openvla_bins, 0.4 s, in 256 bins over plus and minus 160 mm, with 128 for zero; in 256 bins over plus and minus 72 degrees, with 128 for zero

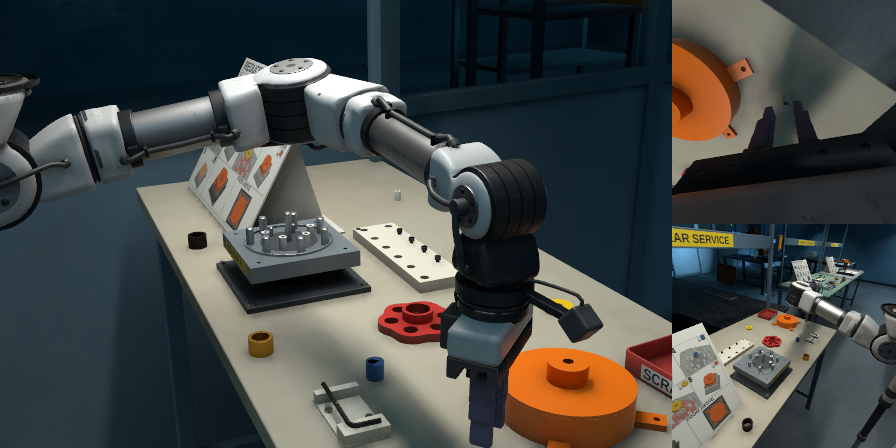R 145 190 770, 2 94 34, -47 31 -83, 26. Base. Camera 490, -3 -94 -33

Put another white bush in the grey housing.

127 147 133 128 128 128 61 128 128 128
